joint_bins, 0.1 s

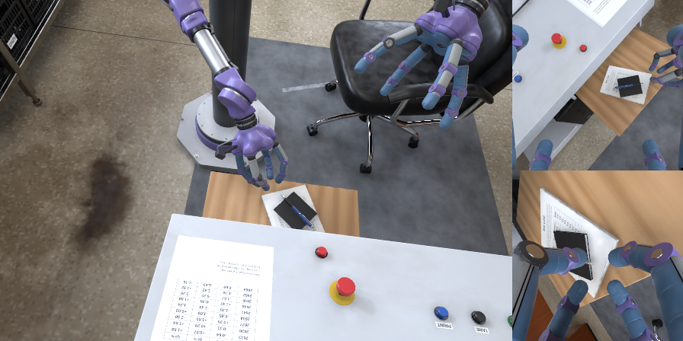R joints -4 -7 85 10 -46 -132, 612 -189 63, 67 6 -74, -60 64 -48, 42, tips 0 -31 179, 31 0 179, 0 31 179, -31 0 179. L joints 39 -7 83 78 -119 103, 727 22 467, 28 -69 -67, -74 -60 30, 195, tips 0 110 179, 110 0 179, 0 -110 179, -110 0 179. Camera 976 -526 999, -38 30 -87, 49 87 8

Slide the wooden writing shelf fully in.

116 127 137 118 136 136 55 128 128 128 128 128 128 128 128 128 128 128 128 128 128 128 128 128 128 255 128 128 128 128 128 128 128 128 128 128 128 128
